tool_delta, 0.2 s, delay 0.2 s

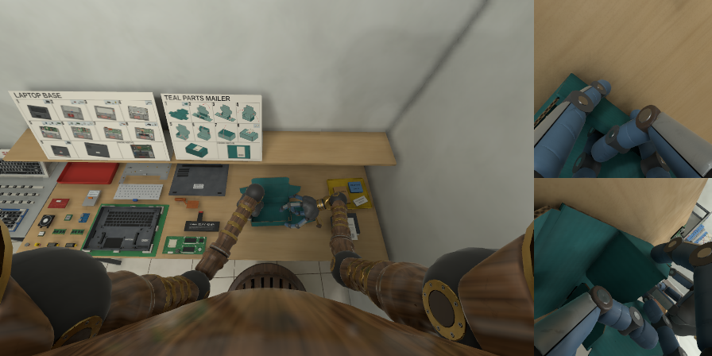R 109 1061 380, -86 50 -7, -51 -86 8, 1, tips 0 35 122, 58 0 179, 0 55 179, -99 1 179. L -107 1060 393, -20 98 7, -98 -19 -5, 0, tips 0 -32 130, 32 -3 189, -1 -42 192, -32 -3 190. Base. Head 0 60. Camera 1109, 0 87 50, 100 0 0

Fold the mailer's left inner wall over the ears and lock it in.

R500500499500500500499t500500499i493501499m500500500r508500502 L502496512506501500500t500505511i500499500m500508499r500500500 B500500500 E499500
